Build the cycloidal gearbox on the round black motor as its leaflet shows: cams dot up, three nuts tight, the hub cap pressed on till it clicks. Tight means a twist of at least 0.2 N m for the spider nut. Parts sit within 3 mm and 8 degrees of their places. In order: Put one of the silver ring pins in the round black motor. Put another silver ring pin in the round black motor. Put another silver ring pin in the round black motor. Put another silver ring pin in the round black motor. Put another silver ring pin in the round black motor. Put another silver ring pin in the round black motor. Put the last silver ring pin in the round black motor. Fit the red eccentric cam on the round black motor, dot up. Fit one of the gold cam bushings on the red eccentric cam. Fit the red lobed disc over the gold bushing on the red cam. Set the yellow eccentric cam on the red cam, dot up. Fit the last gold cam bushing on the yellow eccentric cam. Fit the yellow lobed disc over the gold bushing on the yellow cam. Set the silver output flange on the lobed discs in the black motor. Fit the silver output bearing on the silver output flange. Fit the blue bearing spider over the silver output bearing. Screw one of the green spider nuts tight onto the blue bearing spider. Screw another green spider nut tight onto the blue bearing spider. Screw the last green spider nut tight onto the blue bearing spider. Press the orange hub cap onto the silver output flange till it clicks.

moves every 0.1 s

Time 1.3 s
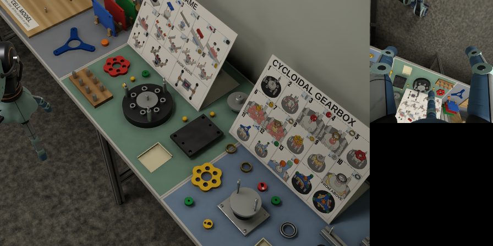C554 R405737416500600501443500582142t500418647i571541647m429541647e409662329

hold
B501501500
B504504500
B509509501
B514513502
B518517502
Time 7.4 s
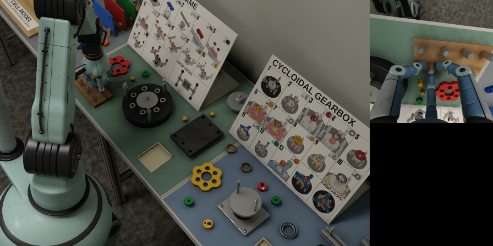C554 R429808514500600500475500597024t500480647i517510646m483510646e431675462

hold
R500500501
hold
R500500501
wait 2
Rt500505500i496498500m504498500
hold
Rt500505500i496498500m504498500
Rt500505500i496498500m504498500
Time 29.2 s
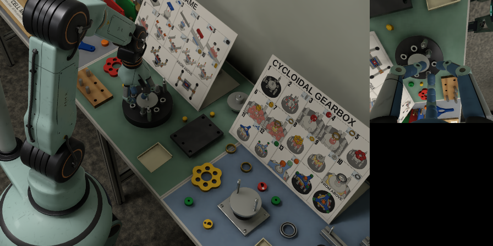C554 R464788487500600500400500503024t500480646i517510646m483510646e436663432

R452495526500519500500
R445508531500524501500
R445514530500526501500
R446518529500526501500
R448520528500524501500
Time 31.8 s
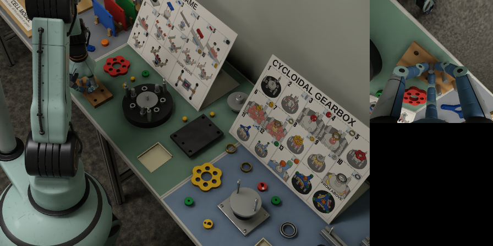C554 R417808512500600500423500564015t500485647i513508647m486508647e426674461

Rt500505500i496498500m504497500
Rt500505500i496497500m504497500
Rt500502498i497498498m503498498
Rt500506496i492495495m508496495
Rt500510494i487493492m513493492
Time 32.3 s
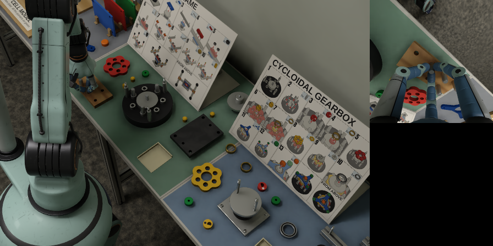C554 R417808512500600500423500564010t500488646i511506646m489507646e426674461

Rt500511495i486492492m514492492
R500495500i487493492
R500487500
R508478497500502500500
R522470491500506500500
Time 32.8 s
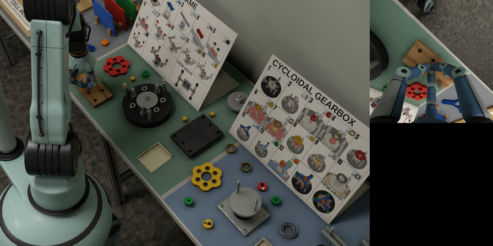C554 R419803512500600500424500565009t500488646i511506646m489506646e426672457

R535468485500510500500
R545472481500514500500
R550477479499516500500
R553480478499518500500
R554486478499519500500
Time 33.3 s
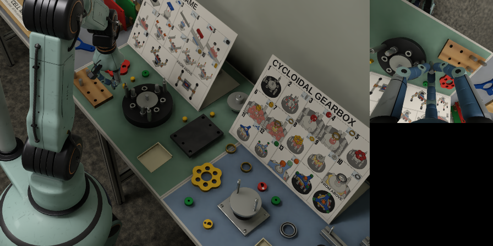C554 R446787500499600500446499584009t500488646i511506646m489506646e433665439

R555494478500519499500
R555499478500518499500
R554502478499516499500
R548507480499513499500
R538515485499509499500
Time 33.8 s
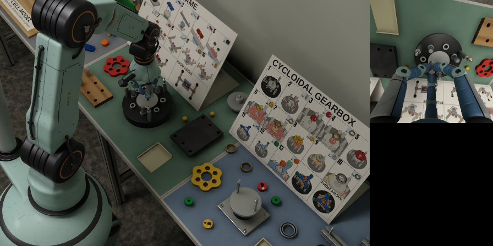C554 R473788489499600501473499596009t500488646i511506646m489506646e439665435

R524519491499505499500
R510518496
R502513499
R500506500500500499500
hold
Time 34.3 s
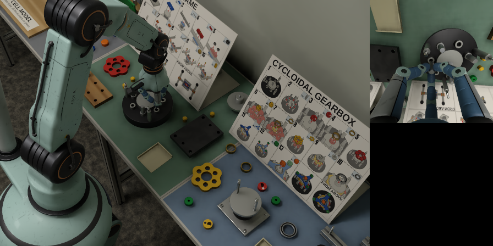C554 R478795487500600500475500597009t500488646i511506646m489506646e444667439

hold
R500504500
R500507500
R501509500
R501508500
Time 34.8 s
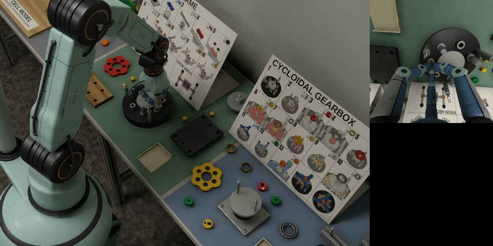C554 R478798487500600500475500597009t500488646i511506646m489506646e445668441

R500508500
R499509500
R500506500
R500502500
hold
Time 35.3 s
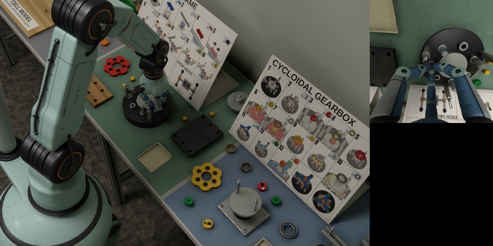C554 R478801487500600500475500597009t500488646i511506646m489506646e447670443

hold
Rt500505498i494496497m507496497
Rt500501500i499500500m501500500
Rt500498500i502501500m498501500
Rt500496500i503502500m496502500
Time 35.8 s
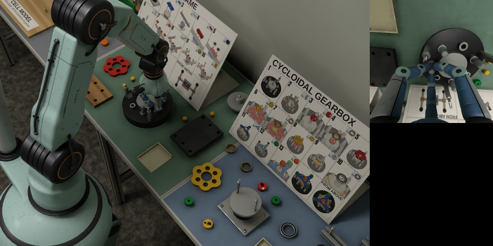C554 R478801487500600500475500597013t500486647i513507646m487507647e447669443

Rt500493499i505503499m495503499
Ri505503500m496503500
Ri503502500
hold
R500496500
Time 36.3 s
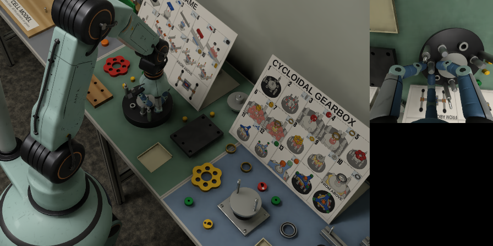C554 R478801487500600500475500597024t500480646i517510646m483510646e447670443

R500488500
R498476501
R493464503
R480466510500501500500
R463480519
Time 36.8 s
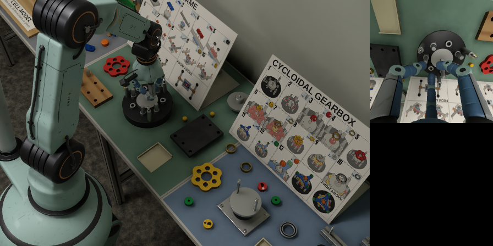C554 R472787490500600500476500597024t500480646i517510646m483510646e440665435

R452495524500501500500
R447500526500502500500
R447502526
R446504527500502501500
R447509527
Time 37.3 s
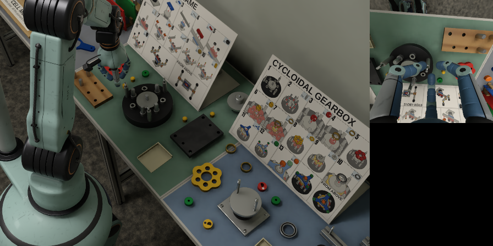C554 R443787504501600500479501598024t500480646i517510646m483510646e433665440

R448515526500502501500
R450518525
R451519524501501501500
R455518522501501501500
R463517518
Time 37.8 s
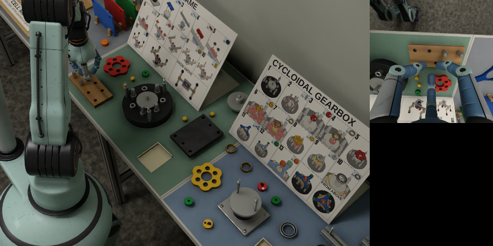C554 R418796517501600500481501598024t500480646i517510646m483510646e426670455

R473516513500501501500
R484514508
R492510504
R498505502
hold
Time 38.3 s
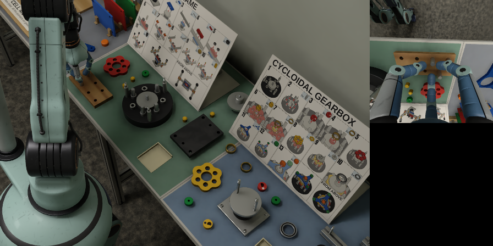C554 R411801520500600499482501598024t500480646i517510646m483510646e423675462

hold
hold
R498507501
R497513502
R497516502
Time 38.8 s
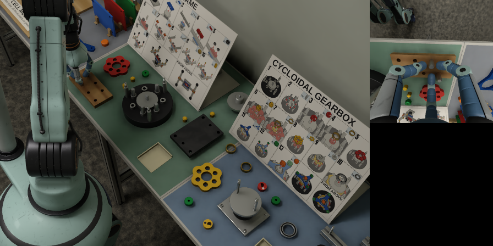C554 R411805521500600499482501598024t500480646i517510646m483510646e423676464

R499515500
R500509499
hold
hold
hold
Rt500503500i497498500m504497500
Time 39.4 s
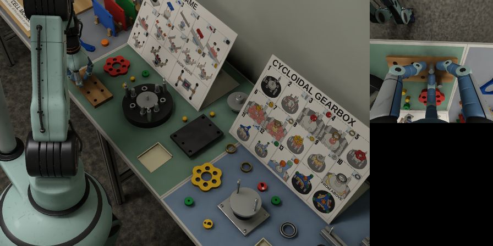C554 R411808521500600500482500598024t500480646i517510646m483510646e422678466

hold
Rt500503501i497498501m504497500
Rt500503501i496498501m504498500
Rt500504500i496498500m504498500
Rt500505500i495497500m505498500
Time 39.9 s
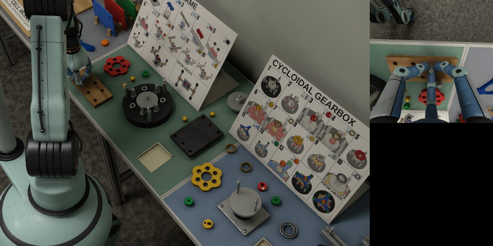C554 R411808521500600500482500598013t500485647i512507647m488507647e422678466

Rt500505500i495497500m501500500
Rt500503498i494497497m505497497
Rt500507495i490494493m511493493
Ri490494493
R500495500m510494494
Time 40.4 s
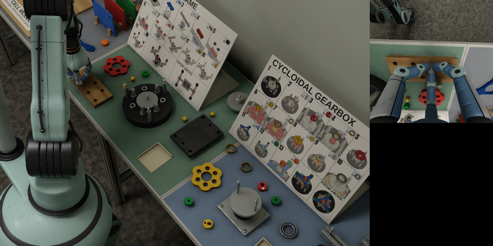C554 R411808521500600500482501598009t500486646i510506647m489506646e422678466

R500487500t500507497i491495495m510495495
R508478498
R521470493
R535467488
R546470485
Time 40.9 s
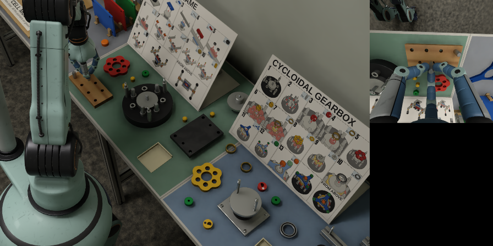C554 R419796518500600500482500598009t500486646i510506647m489506646e426671456

R551474484500500500500t500509496i489494493m512493493
R552474484t500510495i488493492m513493492
R553475483i487493492m514492492
R554478482
R554487483i488493493
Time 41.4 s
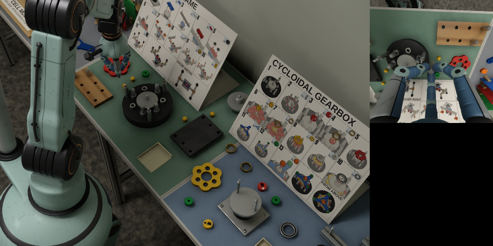C554 R447782509499600501482499598009t500487646i510506646m490506646e434665441

R556500483
R555511483
R553517483
R547521485
R537522489
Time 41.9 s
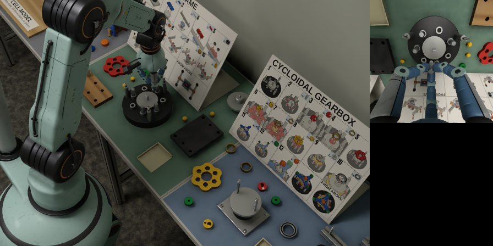C554 R478788499499600500482500598009t500487646i510506646m490506646e443668441

R525522493
R513519496
R504513499
Rt500508496i490494494m511493493
Rt500507497i492495496m509495495
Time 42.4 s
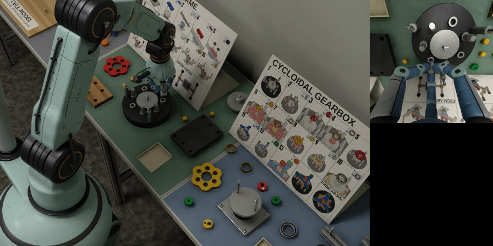C554 R483795497500600500482500598009t500487646i510506646m490506646e448671446

hold
hold
R501504500i491495495m509494495
R501508499
R501509499
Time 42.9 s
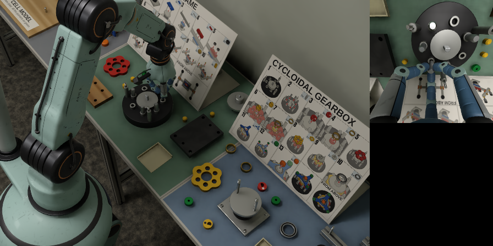C554 R483797497500600500482500598009t500486646i511506646m490506646e448672446

R500508500
R499509500
R500509500
R500505500
R500502500
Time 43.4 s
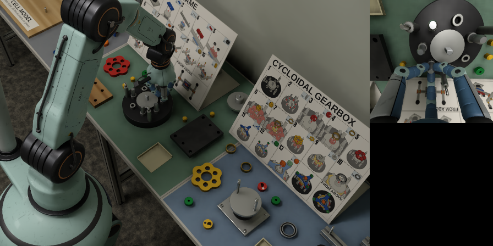C554 R483801497500600500482500598009t500486646i511506646m490506646e450673448

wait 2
Rt500505497i494496496m507496496
Rt500502499i498499499m502499499
Rt500499500i501501500m499501500
Rt500497500i503502500m497501500
Rt500495500i504502500m496502500
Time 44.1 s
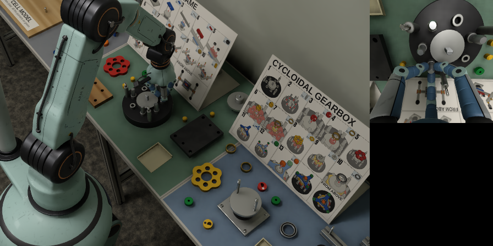C554 R483801497500600500482500598012t500485646i512507647m488507647e450673448

Rt500494500i505503500m494503500
Rt500497500m496503500
hold
R500499500
R500492500
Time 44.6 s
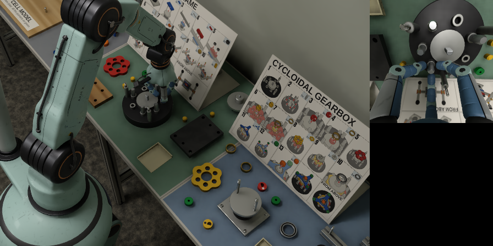C554 R483801497500600500482500598024t500480646i517510647m483510646e450673448

R499483501
R493472504
R483467508
R468475516
R455488523
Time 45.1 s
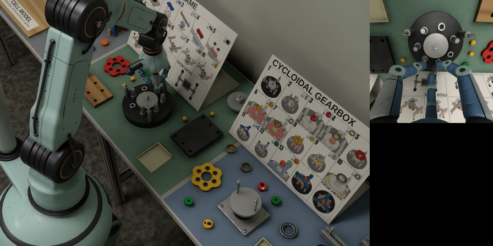C554 R475788501501600500482500598024t500480646i517510647m483510647e443668443

R449495526
R448498526
R449503526
R448508526
R449513526
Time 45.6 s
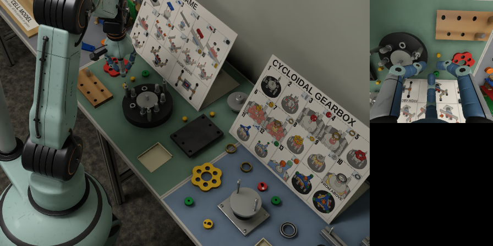C554 R447788515501600500482501598024t500480646i517510647m483510647e435669449

R451516525
R452517525
R453517524
R461515520
R469515516
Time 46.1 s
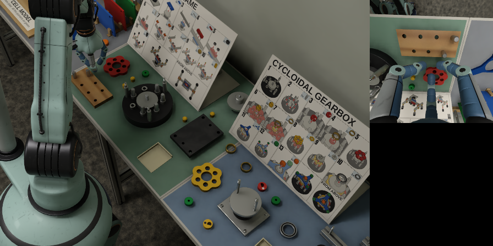C554 R422796528501600499482501598024t500480646i517510647m483510646e427676463

R480514510
R489512506
R496507503
hold
hold
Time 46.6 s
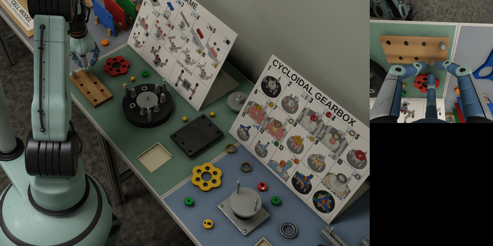C554 R416801531500600500482500598024t500480646i517510647m483510646e424679467

R499507501
R497514502
R498516502
R499514501
R500509499
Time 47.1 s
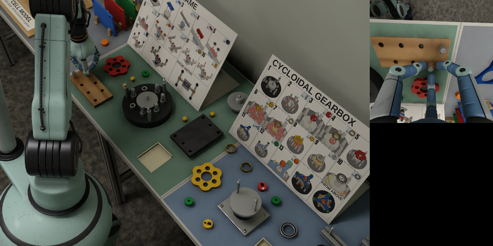C554 R415807532500600500482500598024t500480646i517510647m483510647e424682471

hold
hold
hold
Rt500504500i496497500m504498500
hold
Rt500504500i496497500m504497500
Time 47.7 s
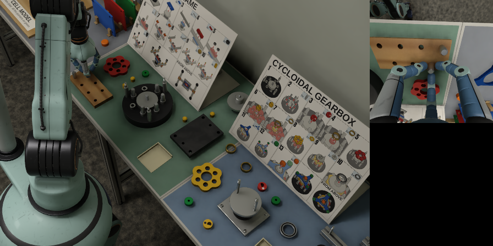C554 R415808531500600500482500598020t500482646i516509647m484509647e424682471

Rt500504500i495498500m504497500
Rt500504500i495498500m504497500
Rt500504500i495498500m505498500
Rt500501499i497498498m503499498
Rt500505497i492496495m508496495
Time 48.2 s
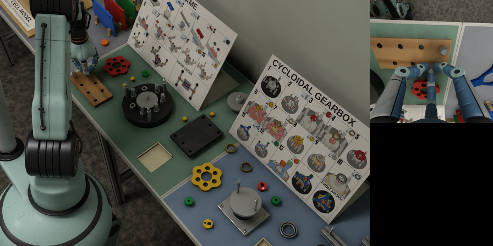C554 R415808531500600500482500598011t500486647i511506648m488507647e424682471

Rt500509495i488493492m512493492
Rt500511495i487492492m514492492
R500495500m513492492
R500487500
R508479497
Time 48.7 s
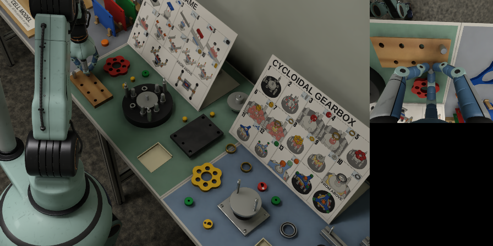C554 R415807531500600500482500598009t500487646i510506646m489506646e424681470

R523475491
R537476484
R547481480
R552485478
R553487478
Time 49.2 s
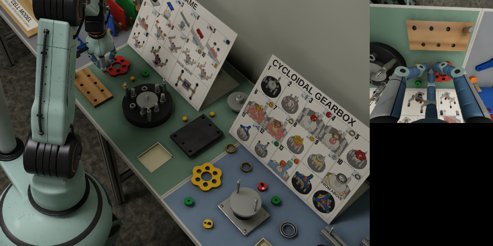C554 R433795524500600501482499598009t500487646i510506646m489506646e432673458

R554488478
R553490478
R547496480
R540505484
R529511489
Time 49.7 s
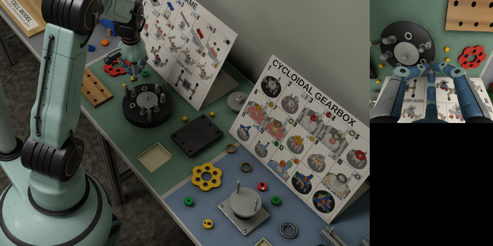C554 R460791513499600500482499598009t500487646i510506646m489506646e441671450

R517513494
R507509497
R502504498
hold
hold
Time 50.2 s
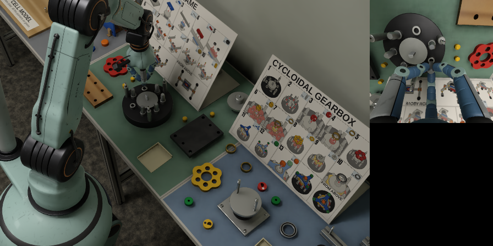C554 R467795510500600500482500598009t500487646i510506646m489506646e443672451

R500500501
R500502501
R500506500t500510495m512491493
R500508500
R500508500
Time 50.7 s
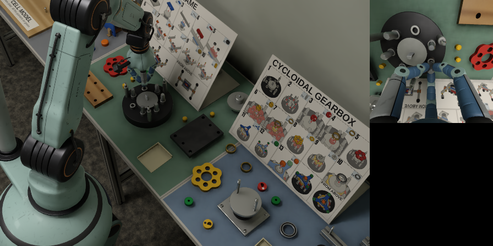C554 R467798510500600500482500598009t500487646i510506646m489506646e443673452

R500509500
R500510500
R500508500
hold
hold
Rt500508497i491495495m509494495
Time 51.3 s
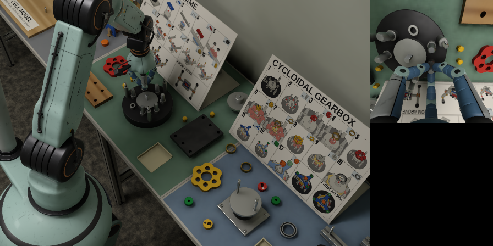C554 R467801510500600500482500598010t500486647i510506647m489506647e444674454

Rt500503499i497498499m503498499
Rt500499500i501500500m499500500
Rt500497500i503502500m497501500
Rt500495500i504502500m496502500
Rt500494500i506504500m495503500
Rt500497500i505503500
Ri503502500
